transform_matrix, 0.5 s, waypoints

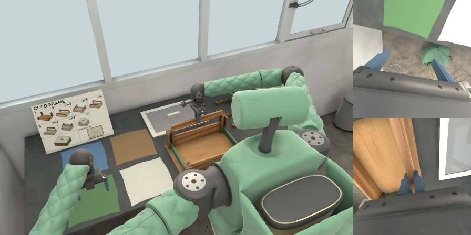R 720 -92 163, 0 -1 -100, 100 0 0, 12. L 395 570 233, 0 0 -100, 0 -100 0, 110. Base. Camera -419 497 1235, 72 -29 -63, -39 -92 -3
right matrix: -0.004 1.000 0.001 0.720 1.000 0.004 -0.009 -0.092 -0.009 0.001 -1.000 0.163; gripper: 0.012
left matrix: 1.000 -0.003 -0.004 0.395 -0.003 -1.000 -0.004 0.570 -0.004 0.004 -1.000 0.233; gripper: 0.110
base: 0.000 0.000 0.000

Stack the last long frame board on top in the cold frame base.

right matrix: 0.005 1.000 0.001 0.720 1.000 -0.005 -0.010 -0.093 -0.010 0.001 -1.000 0.152; gripper: 0.000
